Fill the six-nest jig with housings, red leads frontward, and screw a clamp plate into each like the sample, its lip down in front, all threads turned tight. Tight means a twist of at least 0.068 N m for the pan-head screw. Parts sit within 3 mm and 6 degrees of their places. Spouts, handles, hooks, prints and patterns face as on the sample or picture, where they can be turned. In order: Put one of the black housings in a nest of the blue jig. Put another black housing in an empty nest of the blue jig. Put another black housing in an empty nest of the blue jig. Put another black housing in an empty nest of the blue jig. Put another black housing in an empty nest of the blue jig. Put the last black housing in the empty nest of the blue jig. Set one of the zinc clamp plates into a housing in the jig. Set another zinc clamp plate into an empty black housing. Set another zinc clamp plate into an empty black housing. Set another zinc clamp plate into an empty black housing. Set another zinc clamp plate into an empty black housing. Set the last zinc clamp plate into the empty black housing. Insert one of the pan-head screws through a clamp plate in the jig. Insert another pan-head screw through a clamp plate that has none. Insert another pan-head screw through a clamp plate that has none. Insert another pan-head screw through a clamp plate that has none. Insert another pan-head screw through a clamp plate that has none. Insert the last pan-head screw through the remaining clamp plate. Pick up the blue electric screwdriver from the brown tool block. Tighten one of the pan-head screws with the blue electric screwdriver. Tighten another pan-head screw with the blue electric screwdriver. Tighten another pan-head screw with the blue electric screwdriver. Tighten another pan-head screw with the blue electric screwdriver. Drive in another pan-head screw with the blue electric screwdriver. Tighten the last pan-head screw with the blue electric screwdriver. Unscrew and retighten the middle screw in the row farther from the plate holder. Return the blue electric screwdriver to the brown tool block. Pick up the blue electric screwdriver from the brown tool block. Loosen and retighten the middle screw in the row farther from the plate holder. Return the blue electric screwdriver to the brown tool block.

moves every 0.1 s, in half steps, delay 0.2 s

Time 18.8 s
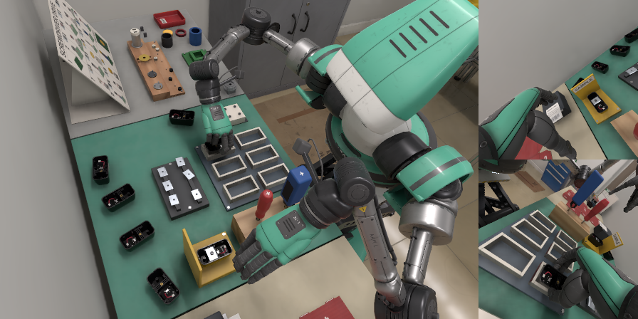C553 R507688405499600499546500411036t515520624i524571625m506571625r490542556l478542550e533647501 L528645306501600499589500545096t515512623i521394624m504394625r487393622l472396602e601657286

Rt500498500i500503500m500503500
R504502502t500495500i500505500m500507500r500499501l500499501
Rt500494500i500507500m500508500r500497503l500499503
Rr500498506l500498506
Rl500500504
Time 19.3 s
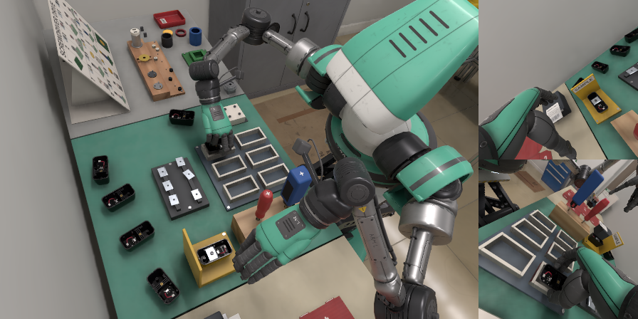C553 R507689405499600499546500411044t515517624i524575625m506576625r490542556l478541551e533647501 L528645306501600499589500545096t515512623i521394624m504394625r487393622l472396602e601657286

Rl500500502
Ri500501500r500500502l501500502
R502498501r500500502
R502490501r500500502l500500502
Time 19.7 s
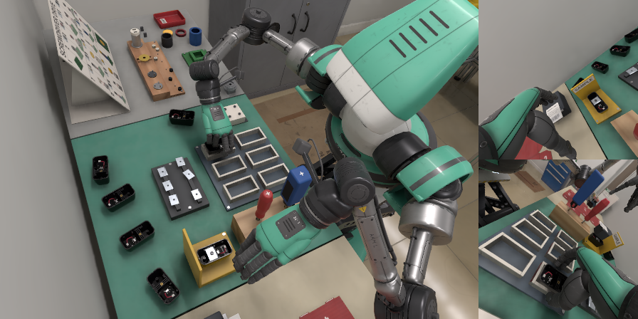C553 R507689405499600499546500411054t515512624i524581625m506582625r490540562l478540556e533647501 L528645306501600499589500545096t515512623i521394624m504394625r487393622l472396602e601656286

R500480500500502500500r500500502l500500502
R490472497500508500500r500500502
R477468493500516500500r500500502
R453478486500530500500
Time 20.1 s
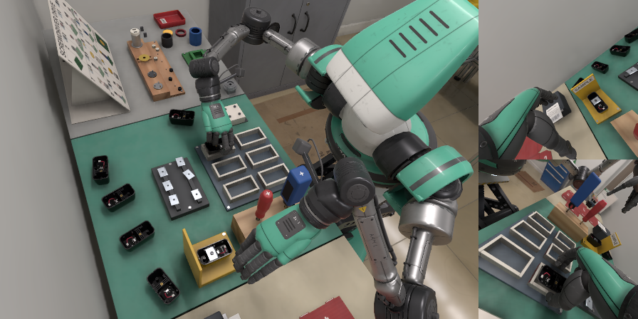C553 R506686405499600500544500410054t515512624i524581625m506582625r490540565l478540558e533647500 L528645306501600499589500545096t515512623i521394624m504394625r487393622l472396602e601657286

R432492480500544500500l501499501e476488473
R417500475497554501500
R405498471499560502500
R401500470500564500500
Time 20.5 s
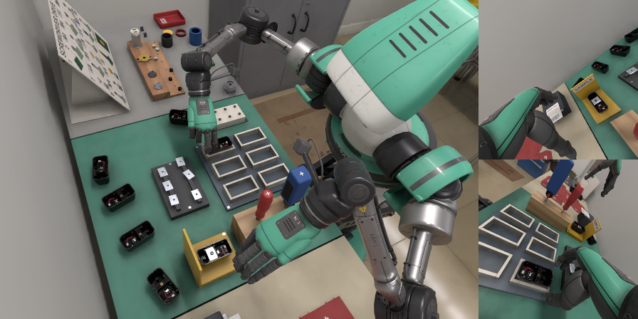C553 R494682401500600500520500402054t515512624i524581625m506582625r490540566l479539559e530645498 L528645306501600499589500545096t515512623i521394624m504394625r487393622l472396602e601657286

R400500469499566502500
R401500470499564502500e463482440
R401498470499564502500
R401498470499564502500
